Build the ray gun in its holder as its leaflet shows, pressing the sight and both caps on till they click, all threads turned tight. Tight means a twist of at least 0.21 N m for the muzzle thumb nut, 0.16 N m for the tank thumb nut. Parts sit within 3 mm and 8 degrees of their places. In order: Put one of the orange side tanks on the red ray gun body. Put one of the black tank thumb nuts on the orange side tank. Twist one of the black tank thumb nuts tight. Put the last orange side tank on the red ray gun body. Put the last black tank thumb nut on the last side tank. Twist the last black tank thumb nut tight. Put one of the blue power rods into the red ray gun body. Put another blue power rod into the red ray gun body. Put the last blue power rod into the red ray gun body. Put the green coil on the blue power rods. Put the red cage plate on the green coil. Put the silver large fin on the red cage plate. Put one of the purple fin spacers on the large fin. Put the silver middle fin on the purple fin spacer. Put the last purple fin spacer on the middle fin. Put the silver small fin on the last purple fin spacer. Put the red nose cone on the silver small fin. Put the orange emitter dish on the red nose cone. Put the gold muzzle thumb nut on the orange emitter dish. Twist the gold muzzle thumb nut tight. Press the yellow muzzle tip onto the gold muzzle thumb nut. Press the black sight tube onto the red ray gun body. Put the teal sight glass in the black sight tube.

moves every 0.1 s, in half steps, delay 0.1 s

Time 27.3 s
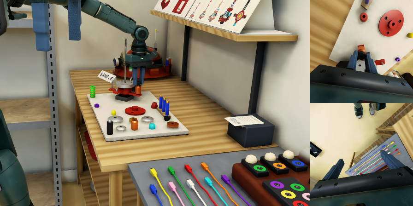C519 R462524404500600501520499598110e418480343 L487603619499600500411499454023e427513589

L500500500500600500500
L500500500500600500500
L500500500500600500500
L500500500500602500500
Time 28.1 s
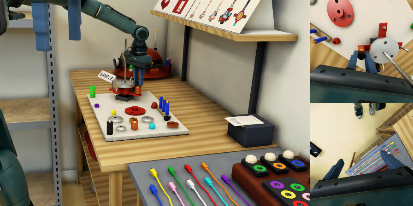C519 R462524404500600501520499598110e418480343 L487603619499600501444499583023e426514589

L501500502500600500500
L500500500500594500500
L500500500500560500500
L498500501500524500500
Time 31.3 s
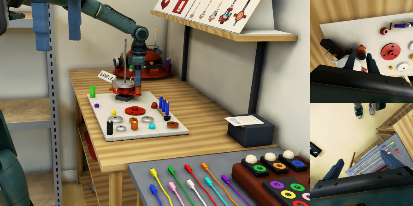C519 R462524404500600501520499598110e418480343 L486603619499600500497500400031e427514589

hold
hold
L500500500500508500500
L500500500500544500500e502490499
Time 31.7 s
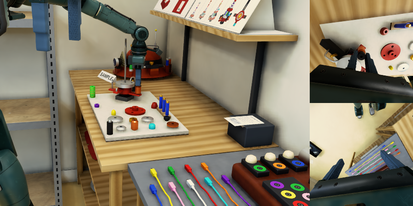C519 R462524404500600501520499598110e418480343 L486603619499600500495500400023e427514589

L500500500500584500490
L500500500500604500500
L500500500500608500500
L500500500500608500500
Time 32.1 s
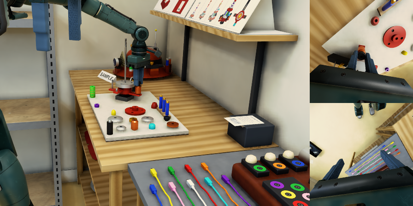C519 R462524404500600501520499598110e418480343 L487603619499600501434500425022e427513589

L500500500500610500500
L500500500500610500500
L500500500500608500500
L500500500500608500500
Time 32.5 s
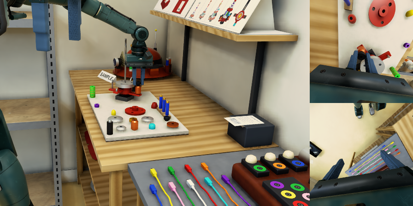C519 R462524404500600501520499598110e418480343 L487603619499600500400499493022e427514589

L500500500500610500500
L500500500500610500500
L500500500500610500500
L500500500500608500500
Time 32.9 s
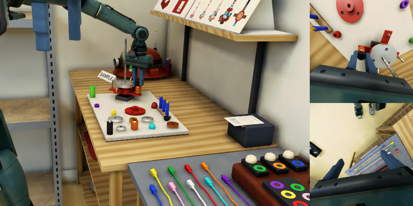C519 R462524404500600501520499598110e418480343 L487603619499600500425499566022e427514589

L500500500500608500500
L500498500500610500500
L500498500500602500500
L498498501500566500500
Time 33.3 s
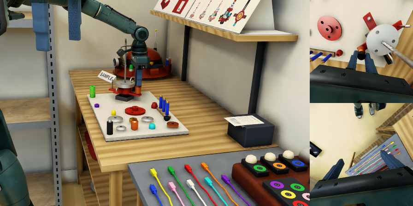C519 R462524404500600501520499598110e418480343 L486603619499600500492500600022e427514589

L500498500502526499500
hold
L501500502
hold
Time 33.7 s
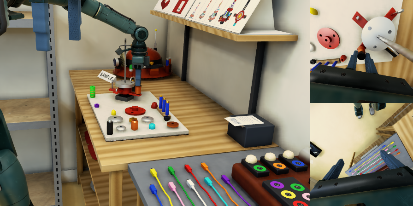C519 R462524404500600501520499598110e418480343 L486603619499600500503500600022e426514589

hold
L500498500500500500510
L500498500500500500509
hold
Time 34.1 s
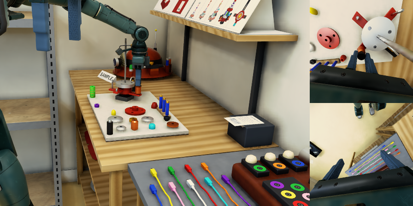C519 R462524404500600501520499598110e418480343 L487603619499600500503500600031e426514589

hold
L500502500500494500500
L498502501500456500500
L500502500500416500500
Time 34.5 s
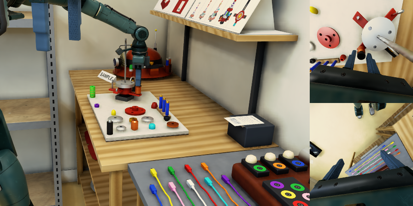C519 R462524404500600501520499598110e418480343 L486603619499600500491499600031e426514589

L500500500500396500500
L500500500500392500500e506494501
L500500500500392500500
L500498500500392500500
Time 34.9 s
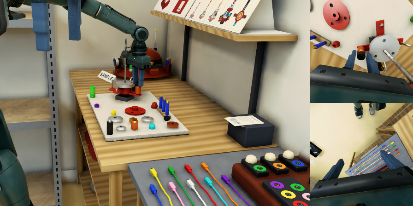C519 R462524404500600501520499598110e418480343 L487603619499600501425499566031e427514589

L497500500500392500500
L500500500500392500500
L500500500500392500500
L500502500500390500500
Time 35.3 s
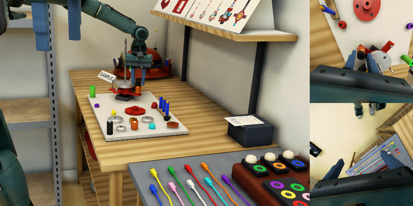C519 R462524404500600501520499598110e418480343 L486603619499600501400499494031e427514589

L500500500500390500500
L500500500500392500500
L500500500500392500500
L500500500500390500500
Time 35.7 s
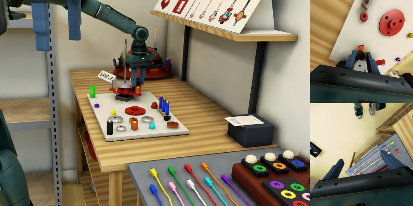C519 R462524404500600501520499598110e418480343 L486603619499600501434500425031e427514589

L500500500500390500500
L500500500500398500500
L502500499500436500500
L502500499500476500500
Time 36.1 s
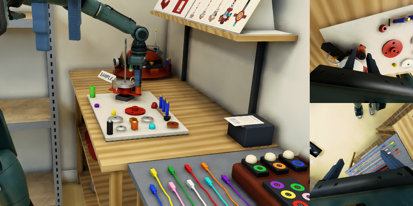C519 R462524404500600501520499598110e418480343 L486603619499600501495500400031e427514589

L500500500
L500500500500500500483
hold
L500500500
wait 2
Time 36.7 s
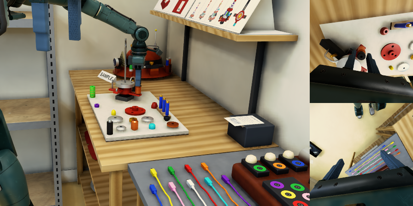C519 R462524404500600501520499598110e418480343 L486603619498600501497500400025e427514589

hold
hold
hold
L500500500500506500500
L500500500500544500500
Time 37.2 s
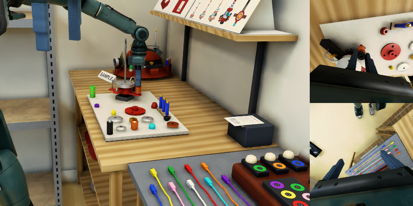C519 R462524404500600501520499598110e418480343 L486603619498600501495500400023e427514589

L500500500500584500500
L500500500500604500500
L500500500499608498500
L500500500499608498500e503492500
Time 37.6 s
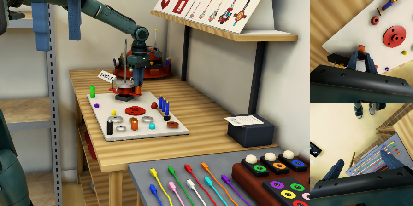C519 R462524404500600501520499598110e418480343 L486603619499600501434500425023e427514589

L500500500500610500500
L500500500500608500500
L500500500500608500500
L500500500500608500500
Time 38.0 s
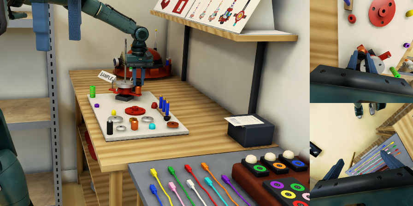C519 R462524404500600501520499598110e418480343 L487603619499600500400499494023e427514589

L500500500500610500500
L500498500500610500500
L500498500500608500500
L500498503500608500500
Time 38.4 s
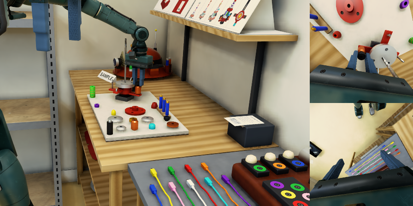C519 R462524404500600501520499598110e418480343 L487603619499600500425499566023e427514589

L500498503500610500500
L500500500500610500500
L500500500502602499500
L500500500502566499500
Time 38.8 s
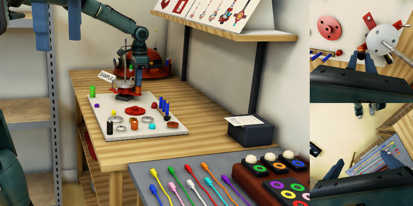C519 R462524404500600501520499598110e418480343 L487603619499600500492500600023e427514589

L500500500500526500500
hold
hold
L500498500500500500510
